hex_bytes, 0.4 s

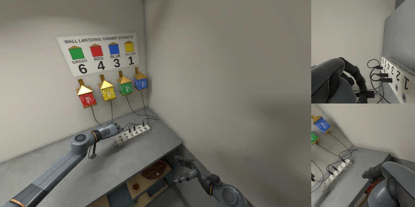R 100 568 251, -93 34 14, 24 26 94, 96, tips 17 -13 122, 29 106 123, 6 107 125, -18 107 121. L -241 558 486, 2 60 80, -93 31 -21, 1, tips 16 -32 108, 25 -54 109, 6 -45 64, -14 -43 57. Base. Camera 679, 0 59 80, 100 0 0

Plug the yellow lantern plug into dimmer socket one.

8008008008008008000008008008008008008008008008008008008008178108F18C565D8C1FF67FF83281A80C7DE81980080080E7FE80180E800800800
